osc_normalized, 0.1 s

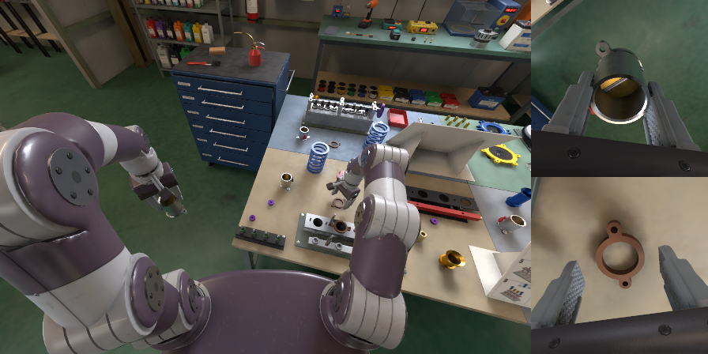R 512 -346 799, -1 0 -100, 91 41 -1, 76. L 327 280 1093, -1 1 -100, -54 84 1, 50. Base. Head 0 52. Camera 18 -1 1603, 61 0 -79, 0 -100 0

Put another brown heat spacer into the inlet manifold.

[-0.002, -0.001, -0.046, 0.000, 0.000, 0.000, -0.61, 0.000, 0.000, 0.000, 0.000, 0.000, 0.000, 0.14, 0.000, 0.000, 0.000, 0.000, 0.000]
